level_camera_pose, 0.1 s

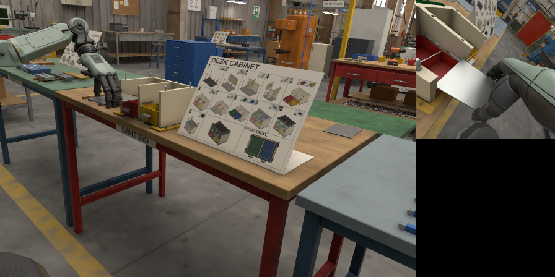R -353 283 1135, 2 100 2, 77 0 -64, 101, tips 19 -3 148, 27 117 150, 5 117 150, -16 117 145. Base. Camera 1233, 2 34 94, 100 -6 0
R412571534502600502577500436101t500500500i500500500m500500500r500500500 B500500500

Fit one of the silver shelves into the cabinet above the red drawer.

R412571535503600502576499435086t500530500i500483502m500491500r500496501
